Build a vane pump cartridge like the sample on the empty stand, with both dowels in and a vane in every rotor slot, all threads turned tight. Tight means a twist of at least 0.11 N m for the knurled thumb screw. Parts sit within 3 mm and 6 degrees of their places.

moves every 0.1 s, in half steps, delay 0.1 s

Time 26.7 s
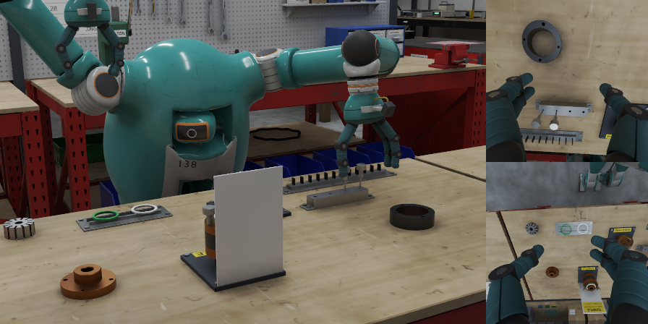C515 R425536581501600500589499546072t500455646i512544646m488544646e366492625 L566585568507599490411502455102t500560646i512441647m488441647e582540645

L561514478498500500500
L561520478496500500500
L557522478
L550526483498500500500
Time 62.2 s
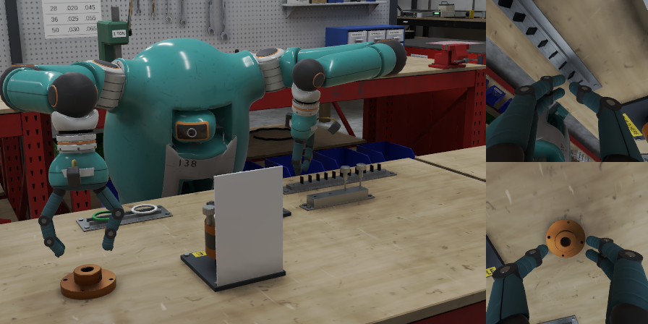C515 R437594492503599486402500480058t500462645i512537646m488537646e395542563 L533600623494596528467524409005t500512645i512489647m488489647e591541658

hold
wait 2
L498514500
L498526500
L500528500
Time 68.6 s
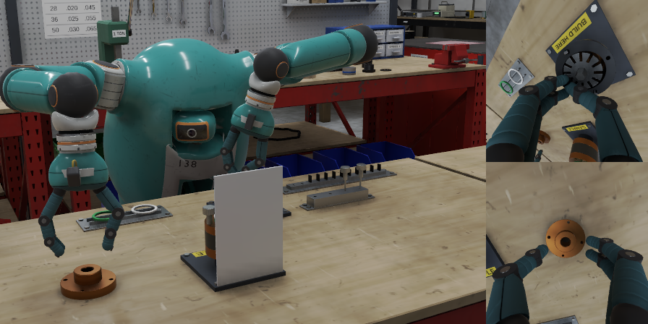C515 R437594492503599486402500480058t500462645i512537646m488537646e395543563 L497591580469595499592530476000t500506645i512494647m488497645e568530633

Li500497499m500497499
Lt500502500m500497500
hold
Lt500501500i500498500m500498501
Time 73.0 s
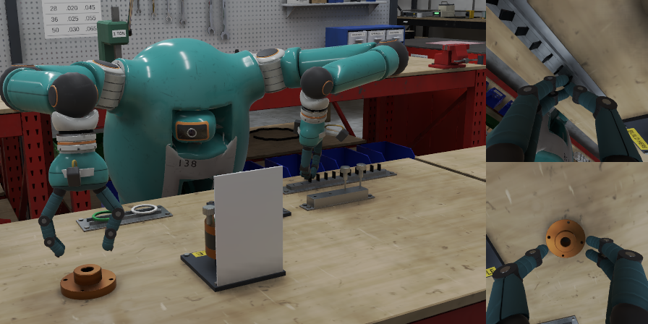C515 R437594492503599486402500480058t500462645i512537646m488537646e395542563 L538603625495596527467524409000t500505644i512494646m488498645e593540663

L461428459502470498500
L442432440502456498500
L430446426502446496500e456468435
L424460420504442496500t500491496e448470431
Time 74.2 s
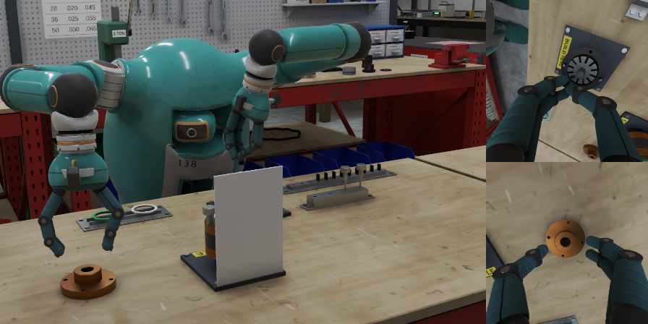C515 R437594492503599486402500480058t500462645i512537646m488537646e395542563 L496584583474595516566529431000t500505644i512494646m488498645e562530629

L498508498
hold
hold
hold
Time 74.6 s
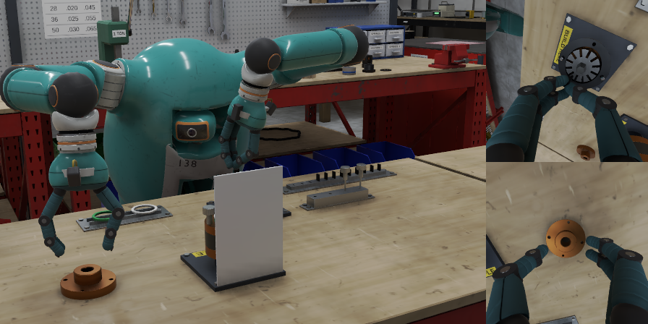C515 R437594492503599486402500480058t500462645i512537646m488537646e395542563 L495586582474596514568528433000t500505644i512494646m488498645e562530629

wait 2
L500502502
L498504504496502500500
L498508504494504500500
L498510502
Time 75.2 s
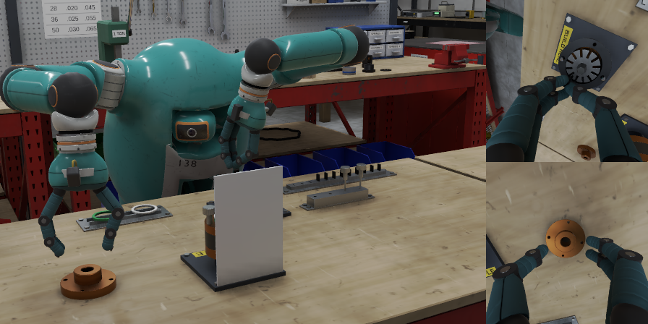C515 R437594492503599486402500480058t500462645i512537646m488537646e395542563 L495586583474596513567527431000t500505644i512494646m488498645e562531629

L500510500
L500508500
L500508500
L500508500
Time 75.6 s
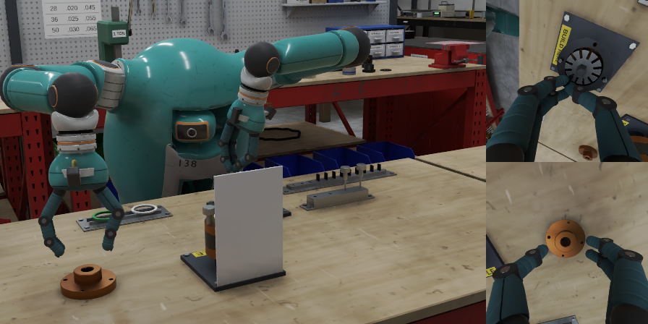C515 R437594492503599486402500480058t500462645i512537646m488537646e395542563 L495588583474596512567527430000t500505644i512494646m488498645e563532629

L500508500
L500508500
L500506500
L500506500
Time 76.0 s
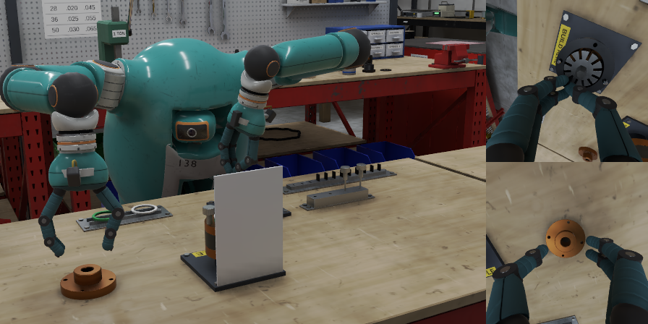C515 R437594492503599486402500480058t500462645i512537646m488537646e395542563 L495590583474596512567527431000t500505644i512494646m488498645e563532629

L500506500
Lt500492496i500510495
hold
hold
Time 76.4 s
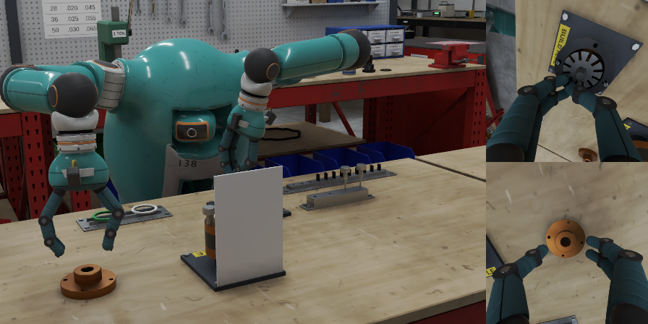C515 R437594492503599486402500480058t500462645i512537646m488537646e395542563 L495591583474596512567527431000t500505644i512495646m488498645e563533629

Lt500496498i500505498m500503499
Lt500499500i500500501m500500501
Lt500501500i500498500m500498500
Lt500502500i500497500m500497500
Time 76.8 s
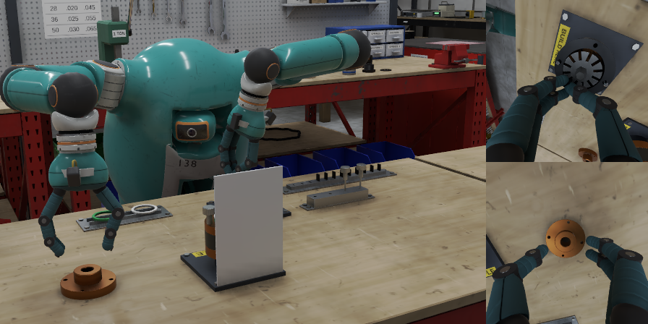C515 R437594492503599486402500480058t500462645i512537646m488537646e395542563 L495591583474596512567527431000t500506645i512493647m488497646e563533629

Lt500503499i500497499m500497499
hold
hold
Lt500502501m500497501
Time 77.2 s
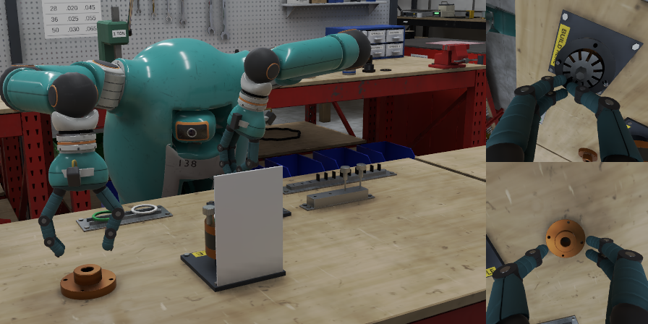C515 R437594492503599486402500480058t500462645i512537646m488537646e395542563 L495591583474596512567527431000t500509644i512491646m488494645e563533629

L502490502t500502501i500499500m500496501
L506470506500502500500t500502501i500499501m500496501
L525462523500516500500t500502501
L553470551498536500500
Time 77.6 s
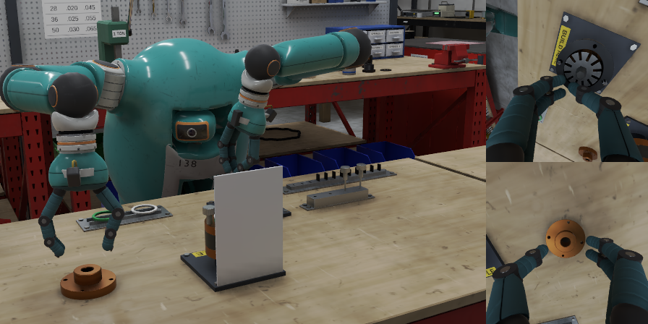C515 R437594492503599486402500480058t500462645i512537646m488537646e395542563 L496587584475596512566527429004t500511645i512489646m488490646e565530631

L576484570498550500500e559494550
L584496578498556502500e564496560
L584506582500558502500e564506564
L584510582500558502500m500500501
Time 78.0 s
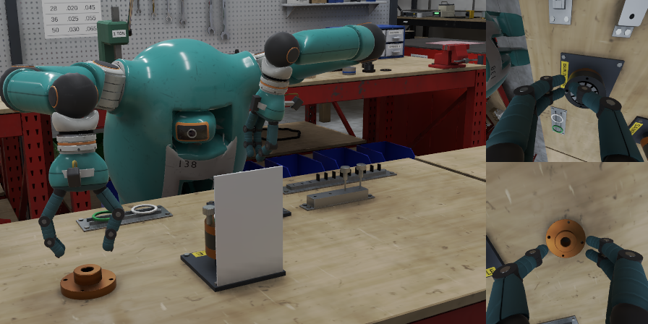C515 R437594492503599486402500480058t500462645i512537646m488537646e395542563 L512584599480596519535525410005t500512645i512489647m488489646e578530643

L584518582500556502500
L584522580500556502500
L582532578500556500500
L578544576500554500500
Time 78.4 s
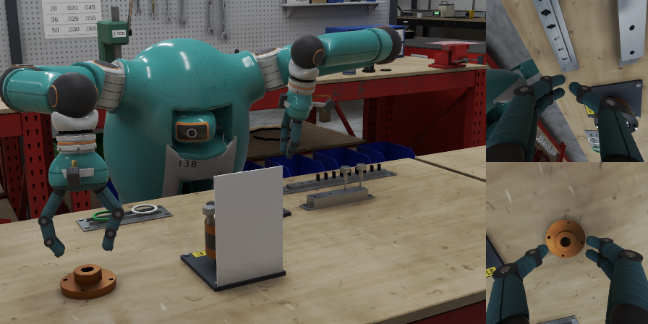C515 R437594492503599486402500480058t500462645i512537646m488537646e395543563 L531588616488596525495524403005t500512645i512489647m488489647e590534659

L562550560500542502500
L541552539502528502500
L521540519502516500500
L506518506
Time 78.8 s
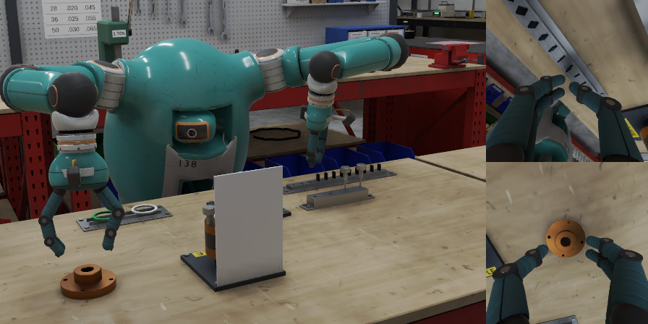C515 R437594492503599486402500480058t500462645i512537646m488537646e395543563 L543599628494596528468524408005t500512645i512489647m488489647e595539669

hold
hold
L500500500
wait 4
L500512500e500498500
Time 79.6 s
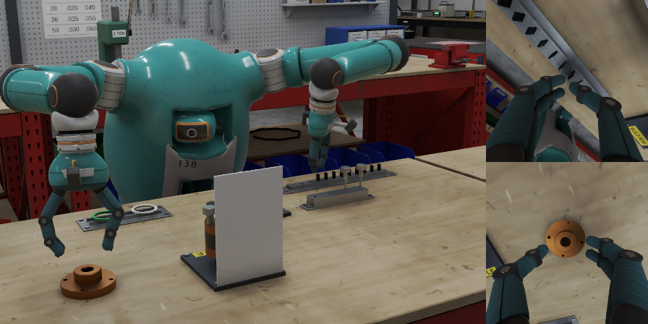C515 R437594492503599486402500480058t500462645i512537646m488537646e395543563 L543600628494596528467524409005t500512645i512489647m488489647e595539669

L500524500
L500526500
L500522500
L500514500
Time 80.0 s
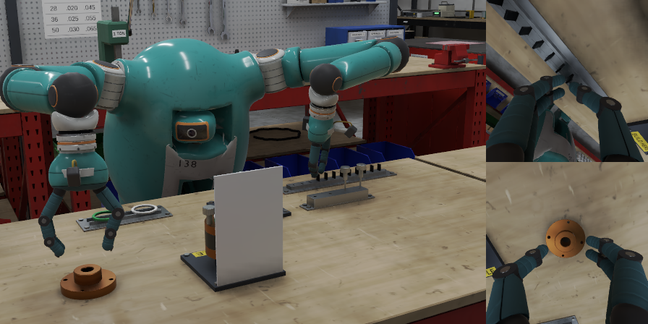C515 R437594492503599486402500480058t500462645i512537646m488537646e395543563 L543604628494596528467524409005t500512645i512489647m488489647e595541668

hold
hold
Lt500496500i500504500m500505500
Li500505500m500506500
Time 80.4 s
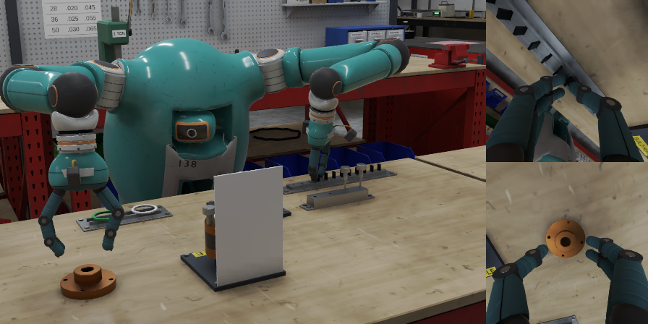C515 R437594492503599486402500480058t500462645i512537646m488537646e395543563 L543605628494596528467524409003t500511645i512490647m488490647e595541668

Lt500495500i500505500
Lt500499500i500501500m500502499
Lt500494498i500505498m500505498
Lt500490495i500508496m500508496
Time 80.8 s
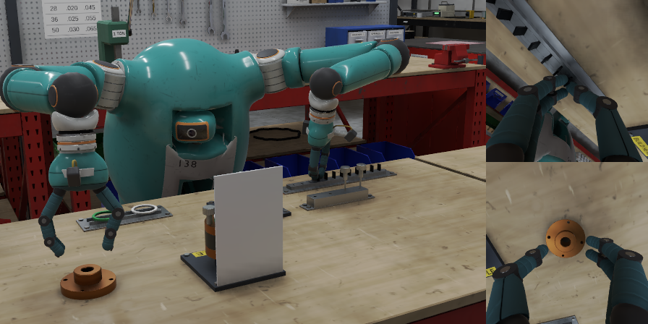C515 R437594492503599486402500480058t500462645i512537646m488537646e395543563 L543606628494596528467524409000t500507645i512493647m488496646e595541668

Lt500488494i500510495m500509496
Li500510495m500508496
Li500510496
hold
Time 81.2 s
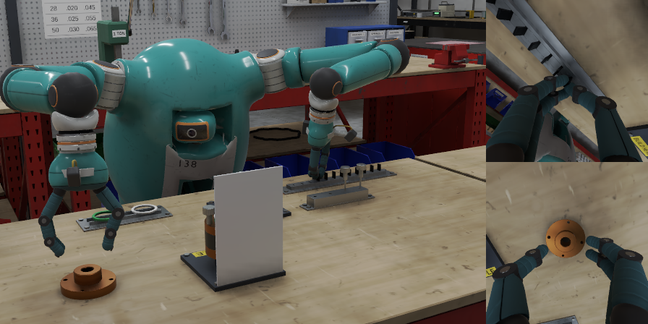C515 R437594492503599486402500480058t500462645i512537646m488537646e395543563 L543606628494596528467524409000t500505644i512495646m488498645e595541668

hold
L500478498
L496454494500498500500
L475434479500490500500
L453426457500484498500
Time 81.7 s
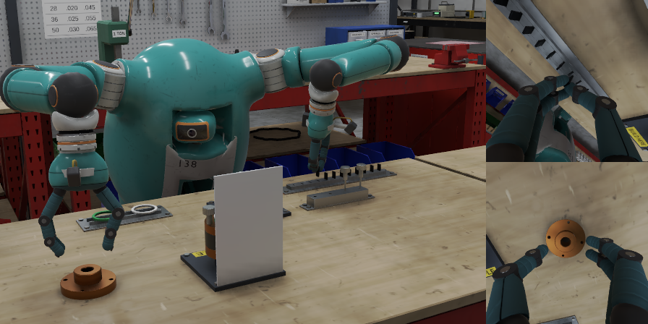C515 R437594492503599486402500480058t500462645i512537646m488537646e395543563 L541597626493596527470524408000t500505644i512495646m488498645e594538667

L434434438502476498500e460470425
L420446426504472498500e445472409
L414460422504470498500e437480408
L412468420504468498500e432486412
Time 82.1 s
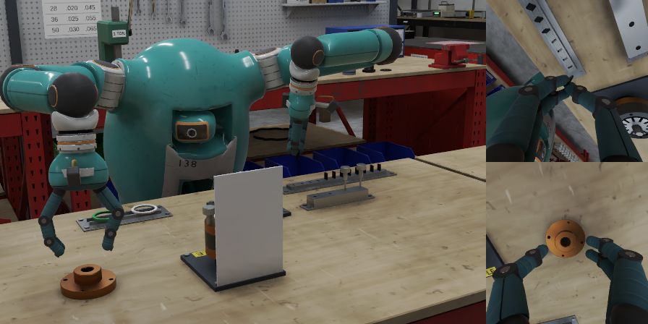C515 R437595492503599486402500480058t500462645i512537646m488537646e395543563 L525585611490595528489527404000t500505644i512495646m488498645e583532649

L412476418504466500500e428488420
L412484418504468500500e422488426
L410494416502468500500
L414504422502470498500
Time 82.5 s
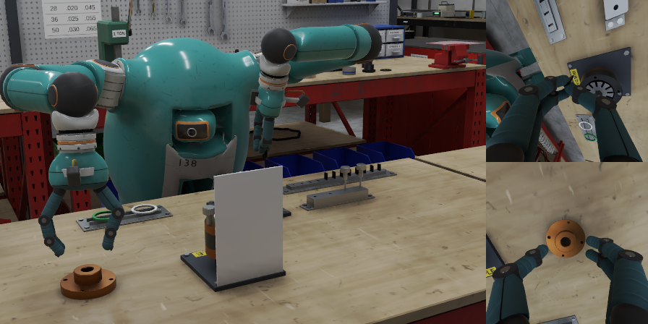C515 R437595492503599486402500480058t500462645i512537646m488537646e395543563 L505581594484595528513530406000t500505644i512495646m488498645e566530632

L438518444502476498500
L465532467500486500500
L488524486
hold
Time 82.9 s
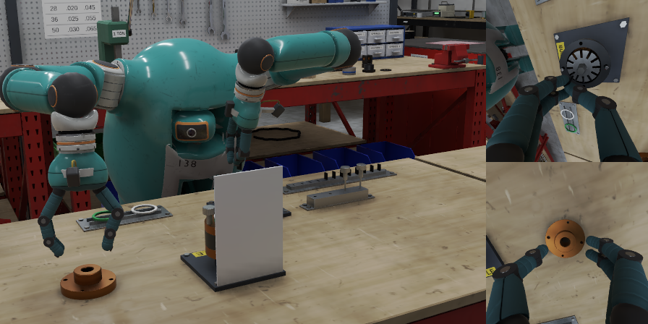C515 R437594492503599486402500480058t500462645i512537646m488537646e395542563 L496586585481594528524532408000t500505644i512495646m488498645e556533625

L502500500
hold
hold
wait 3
L498502502
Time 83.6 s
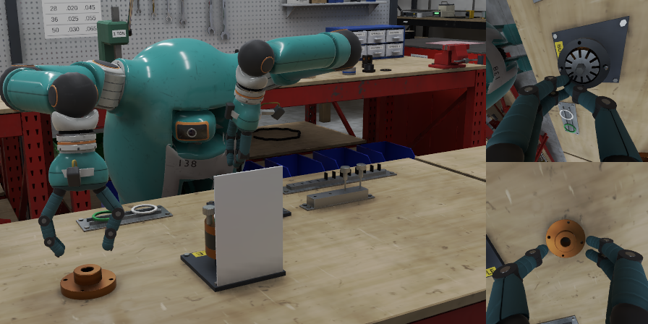C515 R437594492503599486402500480058t500462645i512537646m488537646e395542563 L496586585481594527524531408000t500505644i512495646m488498645e557533625

L496504506498502498500
L496506506496504496500
L496508504
L498510502
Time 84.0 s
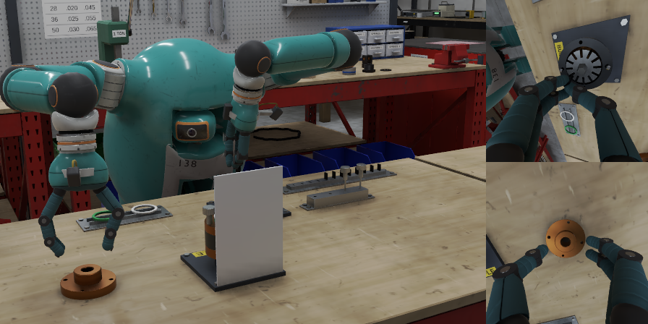C515 R437594492503599486402500480058t500462645i512537646m488537646e395542563 L495587586483595525523529407000t500505644i512495646m488498645e557532625

L500512500
L500510500
L500508500
L500506500
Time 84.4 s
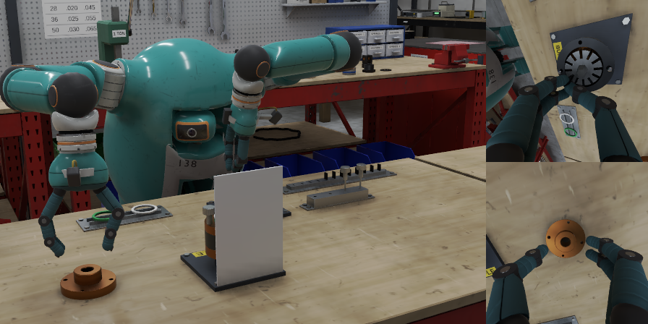C515 R437594492503599486402500480058t500462645i512537646m488537646e395542563 L495589586483595526523529407000t500505644i512495646m488498645e557533625

L500506500
L500508500
hold
hold
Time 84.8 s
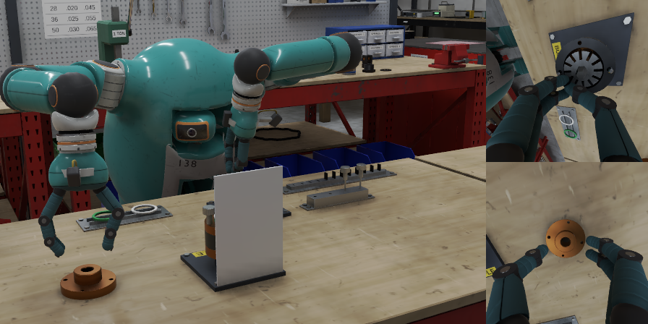C515 R437594492503599486402500480058t500462645i512537646m488537646e395542563 L495590586483595526523529407000t500505644i512495646m488498645e557534625

hold
L500500500t500493497i500507497m500505498
Lt500498499i500502499m500501499
Lt500501500i500499500m500499500
Lt500502500i500498500m500498500
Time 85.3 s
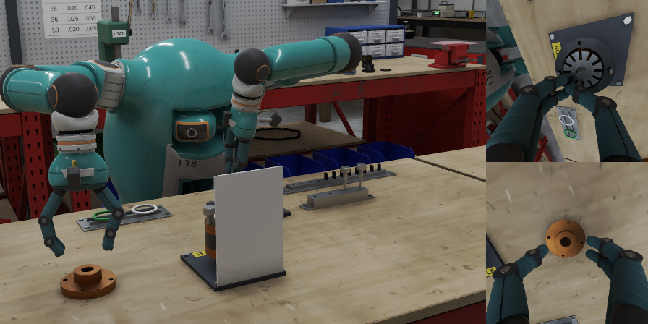C515 R437594492503599486402500480058t500462645i512537646m488537646e395542563 L495590586483595526523529407000t500506645i512494646m488497645e557534625

Lt500503500i500497500m500497500
Lt500503500i500497500m500497500
Lt500503500
Lm500496500
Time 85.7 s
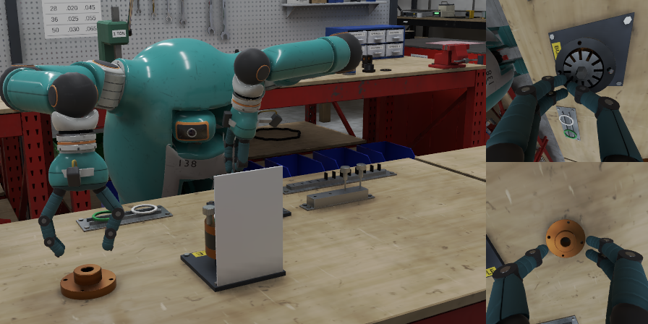C515 R437594492503599486402500480058t500462645i512537646m488537646e395542563 L495590586483595526523529407000t500509645i512491647m488494645e557534625

L500496500i500499500m500496501
L504480504500502500500t500501501i500499500
L516468514500506500500t500501501m500498501
L543478537498514500500
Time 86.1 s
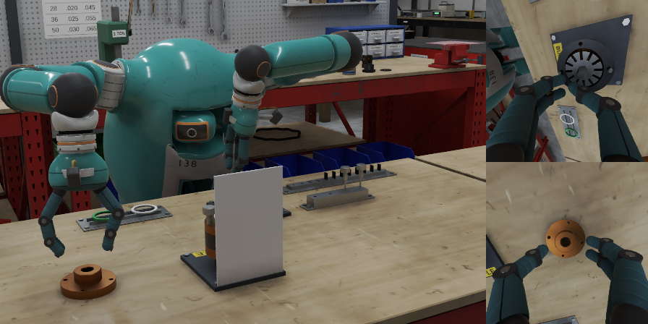C515 R437594492503599486402500480058t500462645i512537646m488537646e395542563 L497587587484595526521529407004t500511645i512490647m488490646e558532626

L572498560498522502500t500501500m500499500
L586512572498526502500m500499500
L588520576498528502500
L588524576498528502500
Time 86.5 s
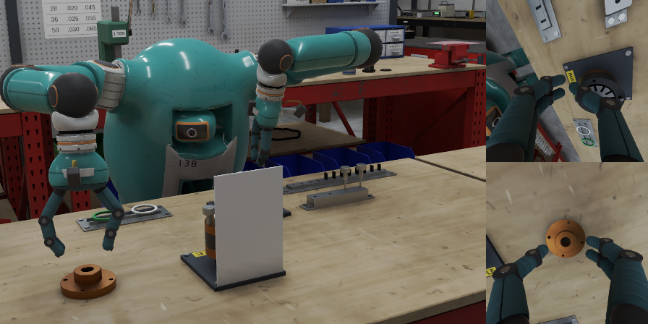C515 R437594492503599486402500480058t500462645i512537646m488537646e395542563 L514588602487596526503527404005t500512645i512489647m488490646e575533639

L588528574500526502500e568508578
L588530574500526502500
L586530574500528502500
L586530574498528502500
